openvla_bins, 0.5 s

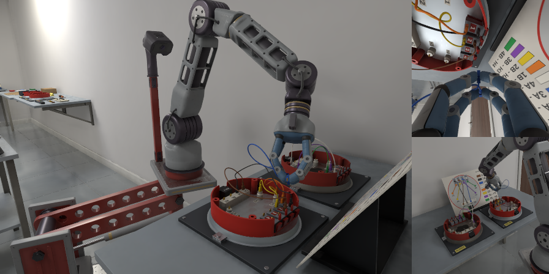R 190 92 619, -20 94 -28, 90 7 -43, 0, tips 19 -10 144, 18 5 145, -18 7 147, -18 -8 147. Base. Camera 414, -2 -96 -27

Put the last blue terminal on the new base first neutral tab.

128 159 136 121 125 135 0 127 121 134 128 136 138 128 136 139 128 120 138 128 128 128
